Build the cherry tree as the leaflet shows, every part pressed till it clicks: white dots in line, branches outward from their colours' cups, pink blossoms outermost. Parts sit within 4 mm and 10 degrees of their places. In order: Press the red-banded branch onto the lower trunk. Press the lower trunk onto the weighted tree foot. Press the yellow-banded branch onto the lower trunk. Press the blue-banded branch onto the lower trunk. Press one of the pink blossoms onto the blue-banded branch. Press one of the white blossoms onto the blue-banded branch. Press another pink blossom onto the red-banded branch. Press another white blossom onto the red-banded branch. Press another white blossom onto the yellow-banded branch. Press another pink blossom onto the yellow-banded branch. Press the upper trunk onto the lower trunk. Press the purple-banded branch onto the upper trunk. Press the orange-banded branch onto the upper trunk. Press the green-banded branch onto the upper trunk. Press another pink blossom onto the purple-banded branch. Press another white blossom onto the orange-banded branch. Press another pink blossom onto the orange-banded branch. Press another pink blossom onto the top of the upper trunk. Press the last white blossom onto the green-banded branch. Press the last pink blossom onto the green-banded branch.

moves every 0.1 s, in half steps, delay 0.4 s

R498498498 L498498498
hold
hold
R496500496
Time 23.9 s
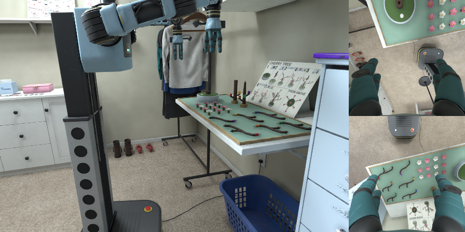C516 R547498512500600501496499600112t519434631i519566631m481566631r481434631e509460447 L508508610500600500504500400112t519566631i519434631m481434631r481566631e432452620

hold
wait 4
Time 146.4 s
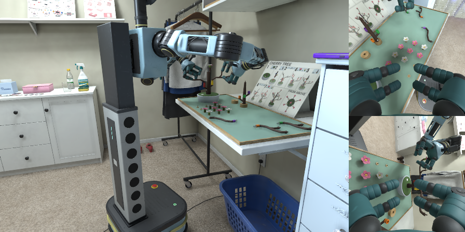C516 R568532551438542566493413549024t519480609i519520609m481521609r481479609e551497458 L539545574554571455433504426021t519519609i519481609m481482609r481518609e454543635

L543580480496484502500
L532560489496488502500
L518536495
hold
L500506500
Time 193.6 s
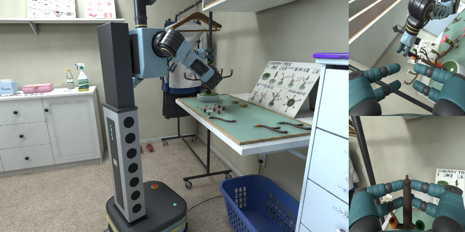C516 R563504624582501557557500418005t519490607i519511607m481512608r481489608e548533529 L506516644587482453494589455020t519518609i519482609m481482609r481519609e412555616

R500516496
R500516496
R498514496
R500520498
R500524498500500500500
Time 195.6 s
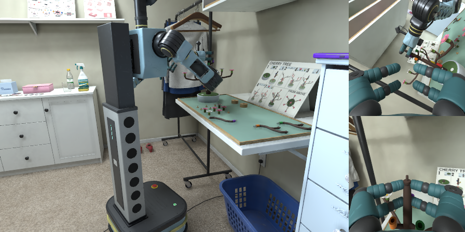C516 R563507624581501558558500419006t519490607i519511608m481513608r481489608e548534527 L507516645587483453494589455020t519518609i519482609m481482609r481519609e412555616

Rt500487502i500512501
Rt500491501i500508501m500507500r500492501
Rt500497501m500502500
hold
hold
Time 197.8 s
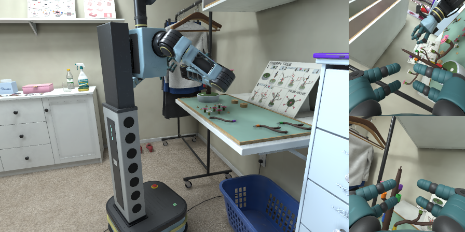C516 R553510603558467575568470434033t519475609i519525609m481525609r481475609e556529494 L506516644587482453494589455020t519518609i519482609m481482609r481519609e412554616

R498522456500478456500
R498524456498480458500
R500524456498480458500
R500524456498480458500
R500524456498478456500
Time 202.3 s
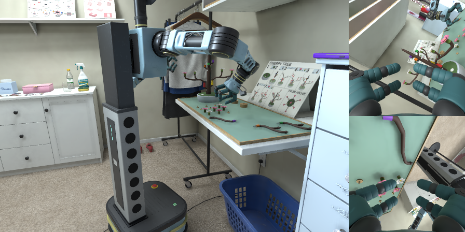C516 R559563519447583517425464444033t519475609i519525609m481525609r481475609e545492451 L507516644587483453494589455020t519518609i519482609m481482609r481519609e412554616

R508526460494478460500
R508524462496478460500
R506524462496478462500
R505522466496480464500
R503518472495482468500
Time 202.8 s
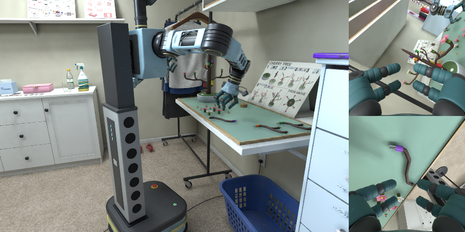C516 R561569509472596506428484432033t519475609i519525609m481525609r481475609e537490446 L507516644587483453494589455020t519518609i519482609m481482609r481519609e412554617

R503512480497486474500
R501506488
R498502494500496494500
R498500498500498498500
hold
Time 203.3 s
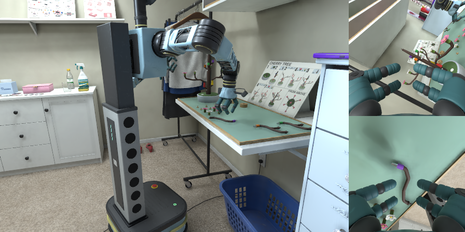C516 R563574502497600501437499423033t519475609i519525609m481525609r481475609e530487442 L507516644587483453494589455020t519518609i519482609m481482609r481519609e412554616

hold
R498514502t500505500i500495500m500495500r500505500
R498530506
R498544506502500500500t500502499i500497499m500497499r500503499
R500548504t500506496i500490495m500490495r500510495
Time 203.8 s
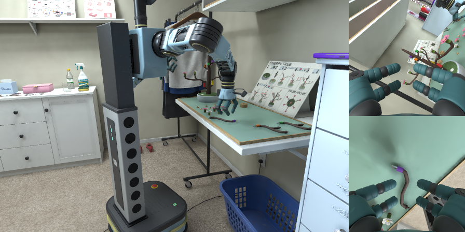C516 R564574502500600501438501421033t519475609i519525609m481525609r481475609e529487441 L507516644587483453494589455020t519518609i519482609m481482609r481519609e412554616

R498542502t500501500i500499500m500499500r500501500
R498532500
R496518498t500498502
R498508500
hold
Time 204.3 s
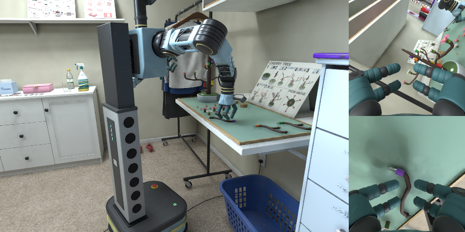C516 R564583503500600501438501421019t519482607i519517607m481517607r481483607e534488444 L507516644587483453494589455020t519518609i519482609m481482609r481519609e412554616

Ri500502501
Rm500502501
Rt500504501i500496501m500496501r500504501
hold
Rt500504501r500505501
Rt500505500i500496500m500495500r500505500
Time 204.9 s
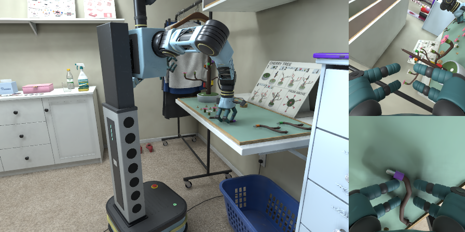C516 R564585503500600502438501421021t519481609i519519608m481519608r481481609e534489444 L506516644587483453494589455020t519518609i519482609m481482609r481519609e412554616

Rt500505500i500495500m500495500r500505500
Rt500505500m500495500r500505500
Rt500505500i500496500m500495500r500505500
Rt500500501i500501500m500495500r500499500
Rt500504497i500492495m500493495r500508495
Rt500509491i500484487m500486487r500515487
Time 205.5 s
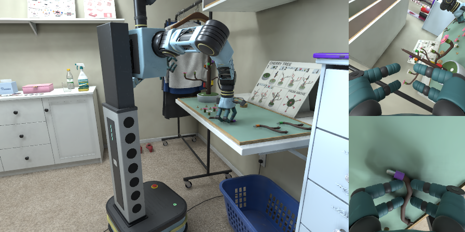C516 R564585503500600502438502421009t519488609i519513609m481512609r481487609e535489444 L506516644587483453494589455020t519518609i519482609m481482609r481519609e412554616

R498504498t500514487i500480481m500481481r500521480
Rt500512489i500482483m500483483r500519482
Rt500510492i500483485m500484485
Rm500484486r500518484
hold
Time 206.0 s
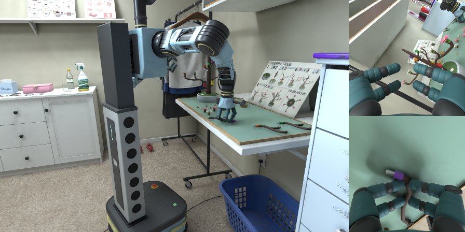C516 R564585503500600502438501422002t519491606i519510606m481508606r481490607e535489444 L506516644587483453494589455020t519518609i519482609m481482609r481519609e412554616

R498502498
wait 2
R498498498
R498476500
R500448504500502502500
R501426526504510510500
R504418550509518518500
R505418572513524527500
R508422582515528531500
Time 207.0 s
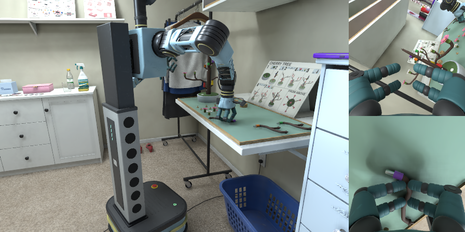C516 R564582503500600502438501422002t519491606i519509606m481508606r481491607e533488443 L507516644587483453494589455020t519518609i519482609m481482609r481519609e412554616

R508426584515530533500
R506430586517530533500
R506430586517528533500
R506432588517528533500t500510492i500484487
R506432588517528533500
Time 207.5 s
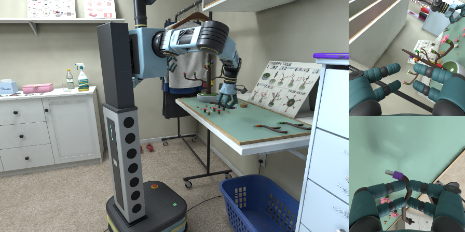C516 R565565517483598511425495434002t519491606i519509606m481508607r481491607e538490447 L507516644587483453494589455020t519518609i519482609m481482609r481519609e412554616

R506434588517530533500
R506434588517530533500
R506434588517528533500
R506434588517528533500e538498544
R506436590517528533500
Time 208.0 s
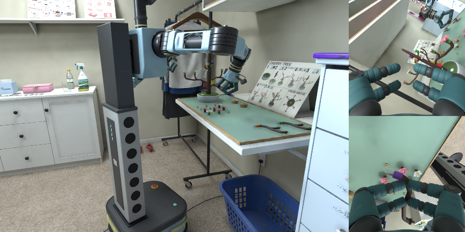C516 R566550536464589528415482450002t519491606i519509606m481508607r481491607e549492455 L507516644587483453494589455020t519518609i519482609m481482609r481519609e412554616

R506438590517528533500
R506438590517528533500
R508438590517530531500
R506438588515530533500
R508440590515528533500
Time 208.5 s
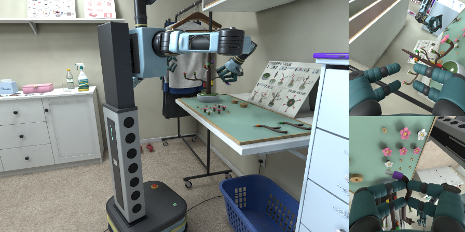C516 R568537555453576544413467464002t519491607i519509606m481508607r481491607e557492465 L507516644587483453494589455020t519518609i519482609m481482609r481519609e412554616

R506440590517528533500e524500545
R506442590517528533500e520500543
R506444590517530533500e518498541
R506444590517530533500e516506543
R506448590517528533500e514510543
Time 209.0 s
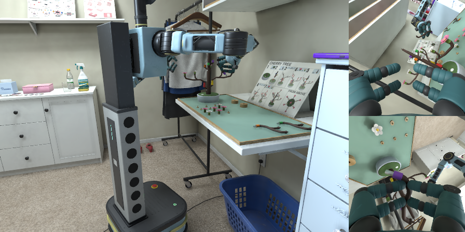C516 R570522577447556563418447478002t519491607i519509606m481508607r481491607e562493475 L507516644587483453494589455020t519518609i519482609m481482609r481519609e412554616

R506450588517528533500e514510545
R506452590517528533500
R504456590517528533500
R502456590518528535500
R500462588516528535500
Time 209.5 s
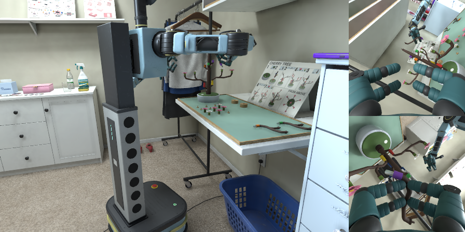C516 R571509597450535579430429487002t519491607i519509606m481508607r481491607e566494484 L506516644587483453494589455020t519518609i519482609m481482609r481519609e412554616

R498466588516528535500
R494474584517528531500
R491484576515526529500i500485488m500484485
R492504554511520521500
R493520532507512512500
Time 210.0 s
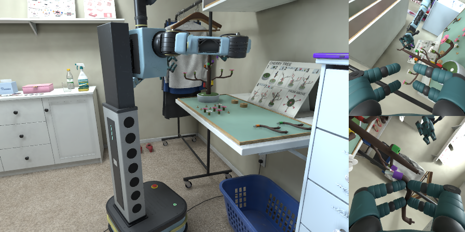C516 R572501615459515590447416490001t519491607i519509606m481508607r481491607e568496495 L507516644587483453494589455020t519518609i519482609m481482609r481519609e412554616

R495522514
R496514504502504502500t500509493i500486490m500485486r500516485
Rt500507495i500490493m500489490r500513489
Rt500507496i500490494r500513490
hold
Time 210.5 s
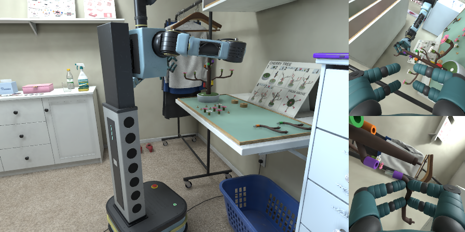C516 R572500629470501595460409489001t519491607i519509606m481508607r481491607e568502502 L506516644587483453494589455020t519518609i519482609m481482609r481519609e412554616

Rt500507495
hold
hold
hold
hold
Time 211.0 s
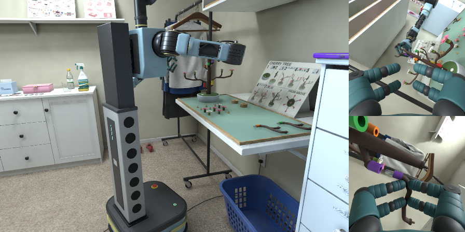C516 R571501629471501596461409489002t519491607i519509607m481508607r481491607e568503502 L506516644587483453494589455020t519518609i519482609m481482609r481519609e412554616

R498498498498500502500
R500500498498500504500
R500502496498500506500
R500502496498500508500
R500502496498500508500
R500502496498500506500
R500506496498500504500
R500510498
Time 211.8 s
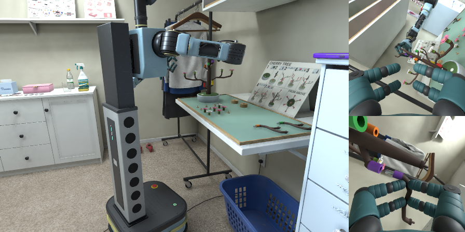C516 R572501629471501596463408490002t519491607i519509607m481508607r481491607e568502502 L506516644587483453494589455020t519518609i519482609m481482609r481519609e412554616

R498514498
R498514498
hold
R498504498
hold
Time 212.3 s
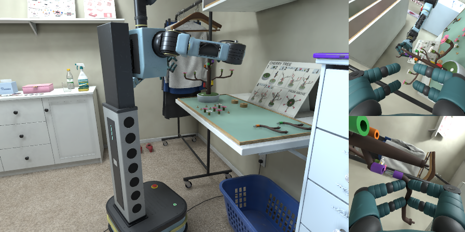C516 R572503629471502596466406492002t519491607i519509607m481508607r481491607e568503502 L506516644587483453494589455020t519518609i519482609m481482609r481519609e412554616

hold
hold
R498500498500502500500
R496502498
R496508498
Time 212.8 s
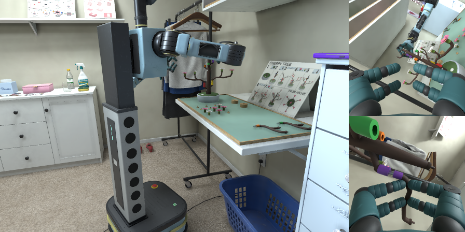C516 R572504629471502596466406492002t519491607i519509607m481508607r481491607e568504502 L506516644587483453494589455020t519518609i519482609m481482609r481519609e412554616

R498512498
R498516498502500500500
R498516498
R498518498t500508493i500488490m500488489
R498520498t500509492i500486488m500486487r500515487
R496520500t500510491i500483485m500484485r500516485
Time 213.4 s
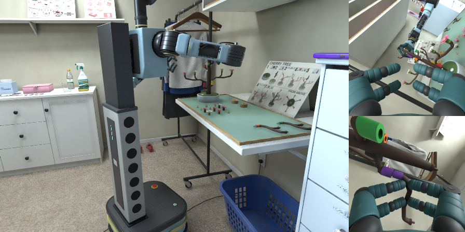C516 R572506628472502596466406492002t519491607i519509607m481508607r481491607e567505502 L506516644587483453494589455020t519518609i519482609m481482609r481519609e412554616

R496516498t500510490i500483484m500483484r500517484
R496510498
R496502498
R496496498
R496490498
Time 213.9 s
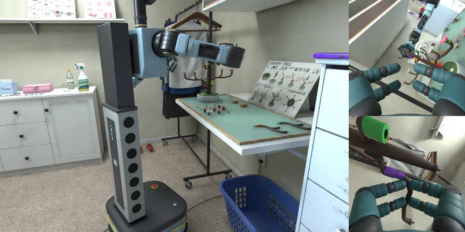C516 R572507628472501596466406491002t519492607i519510607m481509607r481491607e567506502 L506516644587483453494589455020t519518609i519482609m481482609r481519609e412554616

R496490498
hold
hold
Rt500508493i500487490m500487489r500513489 Lt500502500i500498500m500498500r500501500
Rt500503498i500495497m500495497r500505497
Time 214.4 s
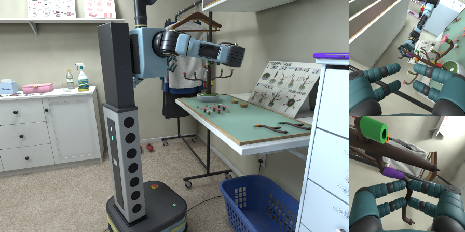C516 R572506629472502596466406492002t519491607i519509606m481508607r481491607e567505501 L507516644587483453494589455020t519518609i519482609m481482609r481519609e412554616

R498492498t500499500i500501500m500501500r500499500
Rt500497500i500504500m500504500r500497500 Lr500501500
Rt500496499i500506500m500506500r500496499
Rt500491500i500510501m500511501r500492499
Rt500491501i500508502m500509502r500492500
Rt500491501r500493501
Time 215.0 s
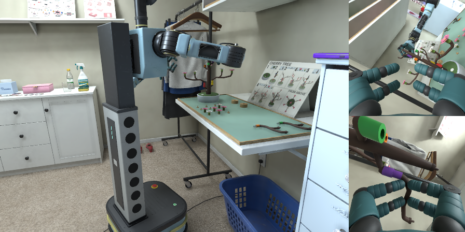C516 R572506628472501596467406491005t519488608i519510606m481509607r481488608e567505501 L507516644587483453494589455024t519520609i519480609m481480609r481520609e412554616

Rt500497501i500503502r500496501
Rt500501501r500500501
R498500494 L502496494
R505500470t500502500 L515488481500500504500
R518500447500502500500 L534478461500500510500
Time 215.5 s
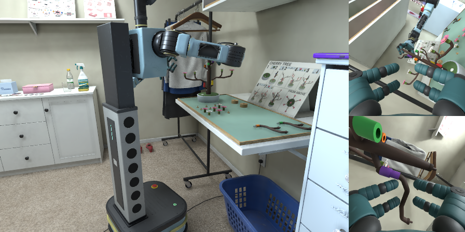C516 R572505629472501596466406491026t519478609i519519608m481519609r481478608e567505502 L506516644587483453494589455024t519520609i519480609m481480609r481520609e412554616

R547496430500508500500 L555468438499498516500
R575494427500516498500 L568460421499498520500
R599494432500524498500 L574456411499496520500
R611500439500530496500 L576456409499496520500
R609514437500536498500 L574458405497498518500e552490548
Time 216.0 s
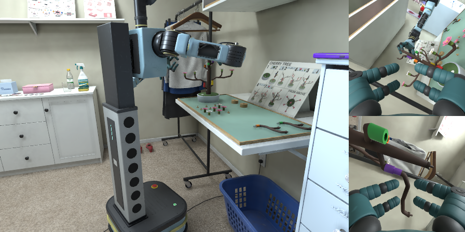C516 R577505620475501597466406493024t519480609i519520609m481519609r481479609e567505495 L513512637588488454488588455024t519520609i519480609m481480609r481520609e413554618

R601528430498540498500 L572460403497498516500e568492543
R584546420496542502500 L569466397497498514500e581496528
R570558413492542504500 L563470393497500512500e590500512
R554568406488542505500 L557478388496500508500e589504490
R542572404486540507500 L549484384496502506500e583508470
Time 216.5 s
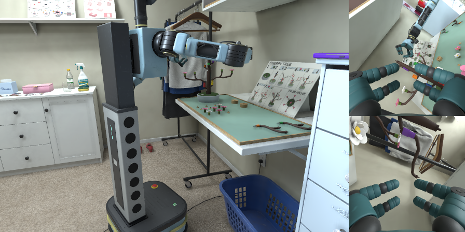C516 R598507608496502600464407500024t519480609i519520609m481519609r481479609e565504485 L529505620589499455477585453024t519520609i519480609m481480609r481520609e421552628

R530578403484540509500 L539494380494504500500e566514451
R522580403479538511500 L529504377492506496500e545518436
R514580401475536513500 L515516377490508490500e515522429
R508576398473534515500 L505528378491512486500e489522431
R504572398473534517500 L495548386487514479500e460518450
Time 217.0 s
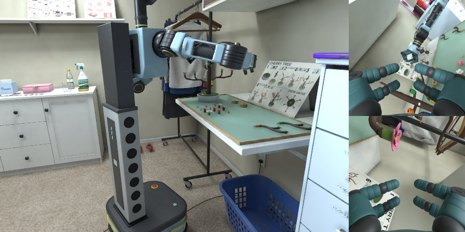C516 R612522587526511596471406519024t519480609i519520609m481519609r481479609e558505470 L542501596589503455472583451024t519520609i519480609m481480609r481520609e439553625

R502566398473532517500 L487558393485518475500e451510484
R502560402473528517500 L478552403485522471500e463496526
R498558406473524517500 L474538415485526469500e491480572
R496556406471522519500 L477532437487522475500e521460613
R494556402471520523500 L487538465489514483500e559416665
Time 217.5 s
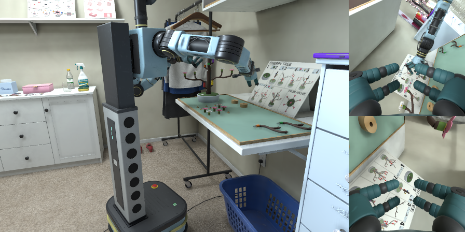C516 R615538565548532582489410542024t519480609i519520609m481519609r481479609e551496458 L544507570584489448478581446024t519520609i519480609m481480609r481520609e436557613

R495552394469520525500 L500552502492504490500e578382678
R495546388467518527500 L511564530494498494500e574380643
R495542382465516526500 L507556528493504488500
R493540378467514529500 L496542504493514482500
R493538376469512531500 L485526475493520482500
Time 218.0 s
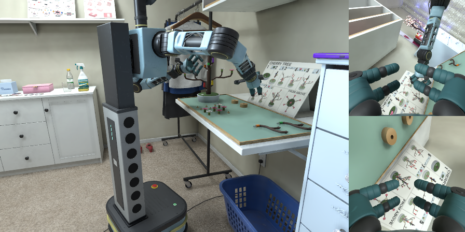C516 R615551543554555564510420560024t519480609i519520609m481519609r481479609e543493450 L540515556573470439484579441024t519520609i519480609m481480609r481520609e441547637

R493534376469510531500e477496485 L482514463497520486500
R495530376469508531500e482500489 L485504471498514492500
R495530376469508533500e490500494 L491500486500508496500
R496526374469508533500e498500498
R496526374471506533500e504498502
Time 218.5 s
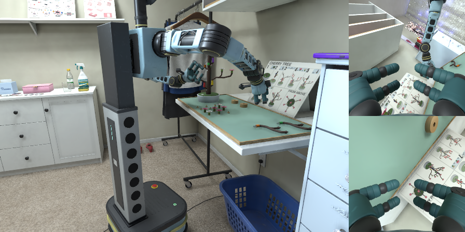C516 R614561516545579542532441574024t519480609i519520609m481520609r481480609e536490445 L540524557565459436488578438024t519520609i519480609m481480609r481520609e453533648

R496526374471506533500e510500504
R496526374471506533500e516502511
R495524378471506531500e521504513
R495520386473506529500e525506515
R496516404477504525500
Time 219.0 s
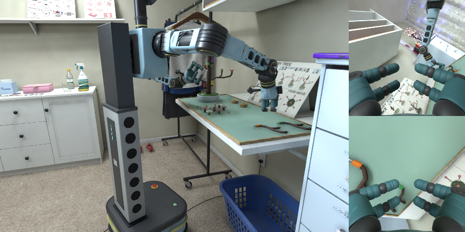C516 R612569488525594522547468582024t519480609i519520609m481520609r481480609e534490444 L539524555562458433487578439024t519520609i519480609m481480609r481520609e455532647

R495512428481502519500
R498506456487502511500
hold
hold
hold
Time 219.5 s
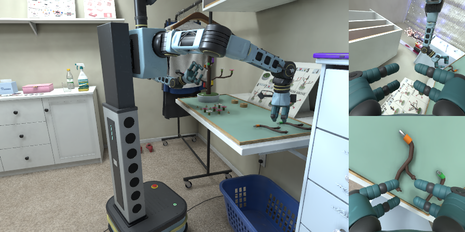C516 R611574463504600503554495584024t519480609i519520609m481520609r481479609e538491446 L539524555562458433487578439024t519520609i519480609m481480609r481520609e455532648

hold
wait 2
R498498502
hold
hold
R494514504500500502500t500501499i500498499m500498499r500502499
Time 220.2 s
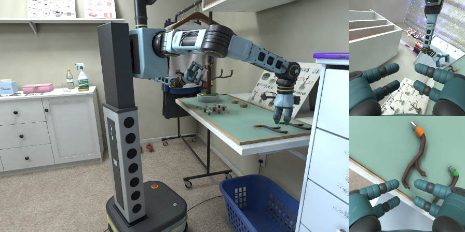C516 R611574462503600501555497584024t519480609i519520609m481520609r481479609e539491447 L539524555562458433487578439024t519520609i519480609m481480609r481520609e455532648

R492530504502500504500t500505497i500492496m500493496r500507496
R492544504t500502499i500496498m500497498r500504498
R494548502t500506497i500492495m500492495r500508495
R496542502t500499502i500503502m500503502r500498502
R496534500t500498502m500503503r500497503
R498518500m500505504
hold
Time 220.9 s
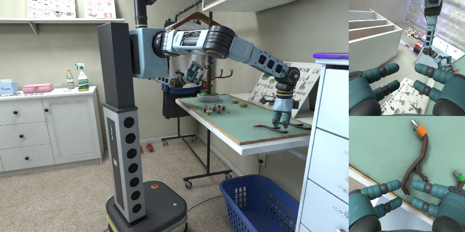C516 R610581462501600502555498584015t519483607i519514606m481515606r481485606e542492449 L539524555562458433487578439024t519520609i519480609m481480609r481520609e455532647

hold
Ri500502501
Rt500499502i500502502
Rt500504501i500497501m500496500r500504501
Ri500496501
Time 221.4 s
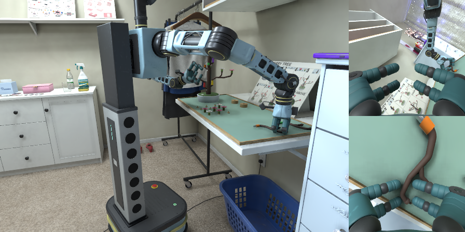C516 R610585462501600502555498584018t519483608i519517608m481518609r481483608e543493450 L539524555562458433487578439024t519520609i519480609m481480609r481520609e455532647

R498504502t500504501m500495500r500504501
Rt500504500i500495500m500495500r500504500
Rt500504500i500495500m500495500r500504500
Rt500504501i500495500m500501500r500499501
Rt500499500i500499499m500499499r500501500
Rt500501498i500497497m500496497r500504497
Rt500503497i500494495m500492495r500508495
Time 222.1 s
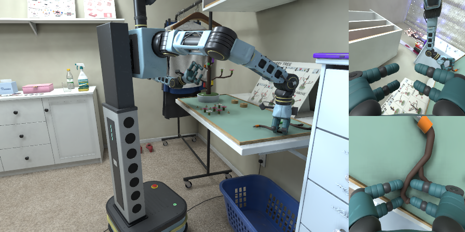C516 R610585462501600502555498584007t519488608i519512609m481512609r481486609e543493450 L539524555562458433487578439024t519520609i519480609m481480609r481520609e455532647

Rt500504497i500493495m500492495
Rt500504498i500494496m500493496
hold
Ri500495497
hold
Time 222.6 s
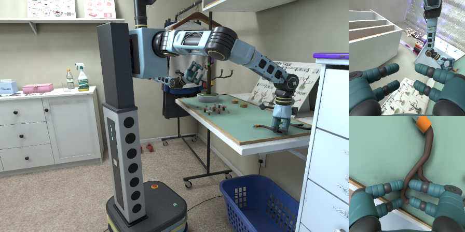C516 R610585462501600502555498584006t519488607i519510608m481511608r481487607e543493450 L539524555562458433487578439024t519520609i519480609m481480609r481520609e455532647

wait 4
R498498500
R498476500
R494450506502498500500
R483428529510490502500
R468420555520482505500
R457426574530476507500
R450436586534472507500
R448444590536470510500
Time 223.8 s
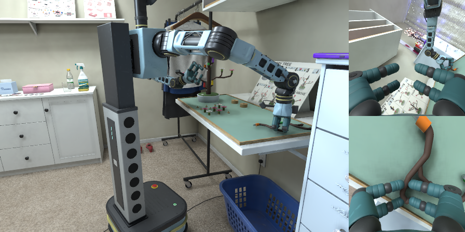C516 R610580463501600503554497584005t519489607i519510608m481511608r481487608e540492448 L539524555562458433487578439024t519520609i519480609m481480609r481520609e455532648

R448448594536470510500e484502489
R446448594536470510500e486504491
R446450596536470510500e490506494
R444450598536470510500e498504498
R442452600536470510500e500504500
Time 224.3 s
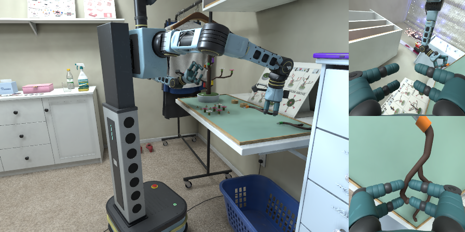C516 R600565482493597525536479591005t519489607i519510608m481511608r481487608e534490444 L539524555562458433487578439024t519520609i519480609m481480609r481520609e455532647

R442452600536470508500
R442454600536470508500
R442452600538470508500
R440454601538470510500
R440454601538470510500
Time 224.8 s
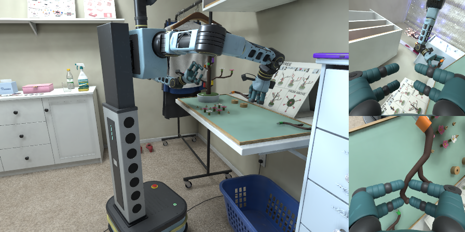C516 R588555503480587545518458589005t519489607i519510608m481511608r481487608e533491443 L539524555562458433487578439024t519520609i519480609m481480609r481520609e455533648

R440454601536470508500
R438452601536470508500
R438452601536470508500
R438454599538470508500
R438456599538470508500
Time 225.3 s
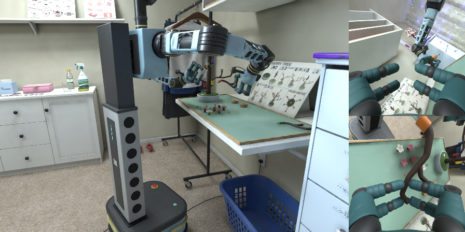C516 R575545525464571560503437577005t519489607i519510608m481511608r481487608e536491445 L539524555562458433487578439024t519520609i519480609m481480609r481520609e455533647

R440458593536472508500
R444460588532476507500
R455468572526480505500
R466474555522486505500e531498527
R477484533514490503500e519496517
